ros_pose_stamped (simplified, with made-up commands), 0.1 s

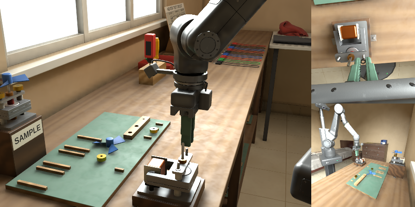R 360 255 136, 0 0 -100, 34 -94 0, 11. Base. Camera -18 809 466, 61 -72 -35, -76 -65 0
pose: {position: {x: 0.3599, y: 0.2553, z: 0.1363}, orientation: {x: 0.985, y: 0.173, z: 0.002, w: 0.000}}
gripper: {position: 0.0108}
base: {forward: 0.0000, left: 0.0000, turn_left: 0.000}

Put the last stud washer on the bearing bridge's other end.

pose: {position: {x: 0.3601, y: 0.2547, z: 0.1328}, orientation: {x: 0.985, y: 0.173, z: 0.002, w: 0.000}}
gripper: {position: 0.0094}
base: {forward: 0.0001, left: 0.0002, turn_left: 0.000}
